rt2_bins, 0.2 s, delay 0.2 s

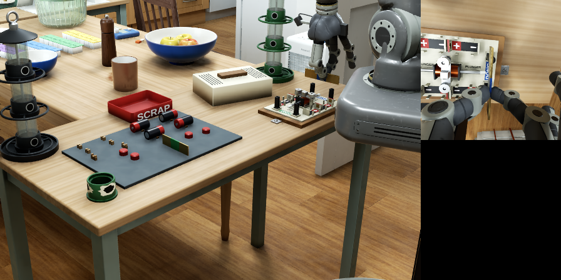R 286 -375 864, -4 -11 -99, -36 -93 12, 0, tips 0 -12 175, 30 95 176, 0 7 177, -30 95 176. Base. Camera -20 1280 1403, 34 -84 -42, -93 -37 1

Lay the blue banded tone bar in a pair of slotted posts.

0 128 128 128 128 128 128 254 128 128 128 128 128 128 128 128 128 128 128 128 128 128 128
